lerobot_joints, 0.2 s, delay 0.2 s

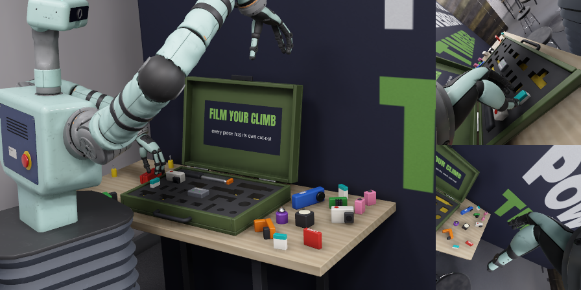R joints 22 121 19 86 149 -107 46, 377 -446 526, 0 0 -100, 100 0 0, 81, tips 13 -10 103, 18 89 104, 3 90 105. L joints 63 75 -74 120 104 -43 -10, 399 161 95, 0 -3 -100, -29 96 -3, 21, tips 13 -23 105, 18 -56 106, 4 -56 105. Torso joints 283. Base. Camera -648 -1624 780, 57 77 -29, 79 -61 -6
{"right_j1.pos": 22.0, "right_j2.pos": 120.8, "right_j3.pos": 19.5, "right_j4.pos": 86.4, "right_j5.pos": 149.5, "right_j6.pos": -107.1, "right_j7.pos": 46.4, "right_grip.pos": 100, "right_thumb_x.pos": 12.6, "right_thumb_y.pos": -10.3, "right_thumb_z.pos": 103.3, "right_index_x.pos": 17.8, "right_index_y.pos": 89.0, "right_index_z.pos": 104.3, "right_middle_x.pos": 3.4, "right_middle_y.pos": 89.6, "right_middle_z.pos": 105.3, "left_j1.pos": 63.4, "left_j2.pos": 74.7, "left_j3.pos": -73.9, "left_j4.pos": 120.2, "left_j5.pos": 103.5, "left_j6.pos": -42.6, "left_j7.pos": -9.7, "left_grip.pos": 26, "left_thumb_x.pos": 12.5, "left_thumb_y.pos": -22.7, "left_thumb_z.pos": 104.8, "left_index_x.pos": 17.9, "left_index_y.pos": -56.3, "left_index_z.pos": 105.8, "left_middle_x.pos": 3.6, "left_middle_y.pos": -56.3, "left_middle_z.pos": 105.4, "t1.pos": 283.4, "forward.pos": 0.0, "left.pos": 0.0, "turn_left.pos": 0.0}

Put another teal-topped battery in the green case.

{"right_j1.pos": 21.9, "right_j2.pos": 120.9, "right_j3.pos": 19.5, "right_j4.pos": 86.4, "right_j5.pos": 149.5, "right_j6.pos": -107.1, "right_j7.pos": 46.4, "right_grip.pos": 100, "right_thumb_x.pos": 12.6, "right_thumb_y.pos": -10.3, "right_thumb_z.pos": 103.3, "right_index_x.pos": 17.8, "right_index_y.pos": 89.0, "right_index_z.pos": 104.3, "right_middle_x.pos": 3.4, "right_middle_y.pos": 89.6, "right_middle_z.pos": 105.3, "left_j1.pos": 59.2, "left_j2.pos": 83.3, "left_j3.pos": -70.3, "left_j4.pos": 116.2, "left_j5.pos": 115.8, "left_j6.pos": -42.7, "left_j7.pos": -22.0, "left_grip.pos": 32, "left_thumb_x.pos": 12.6, "left_thumb_y.pos": -20.4, "left_thumb_z.pos": 104.8, "left_index_x.pos": 17.9, "left_index_y.pos": -58.2, "left_index_z.pos": 105.8, "left_middle_x.pos": 3.6, "left_middle_y.pos": -59.1, "left_middle_z.pos": 105.4, "t1.pos": 283.4, "forward.pos": -0.1, "left.pos": 0.0, "turn_left.pos": 0.0}
